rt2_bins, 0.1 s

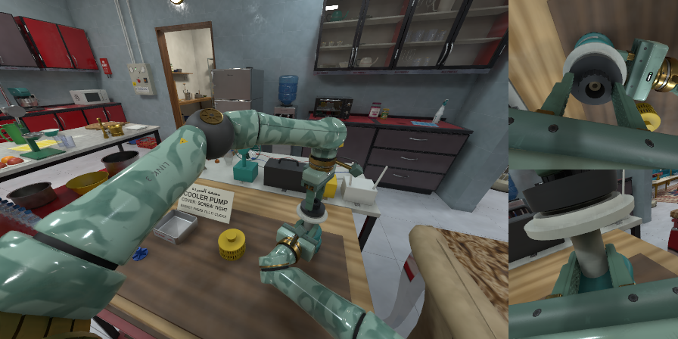R 624 135 95, 99 -11 -5, -11 -99 0, 33. L 621 135 194, 0 -1 -100, -98 18 -1, 52. Base. Head 35 28. Camera 171 52 528, 73 50 -47, 57 -82 0

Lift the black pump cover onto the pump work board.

0 128 128 128 128 128 128 201 128 128 128 128 128 83 135 128 128 128 128 128
